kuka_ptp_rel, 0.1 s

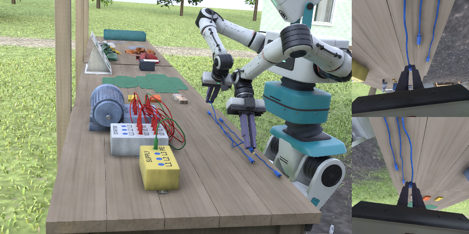R joints 113 25 -123 123 103 -99 13, 311 -255 929, -11 -62 -78, 97 -22 5, 11. L joints 111 23 -127 119 87 -96 -4, 383 261 907, 12 64 -76, -99 11 -6, 11. Torso joints 350. Base. Camera 1062 1375 1369, -33 -90 -29, -94 32 7

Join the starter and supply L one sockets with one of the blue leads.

R: PTP_REL {A1 1.12, A2 0.81, A3 2.46, A4 -3.12, A5 0.79, A6 0.44, A7 -1.26}
R: GRIP(0.1)
L: PTP_REL {A1 2.24, A2 3.85, A3 2.00, A4 -0.62, A5 1.14, A6 0.94, A7 -1.51}
L: GRIP(0.1)
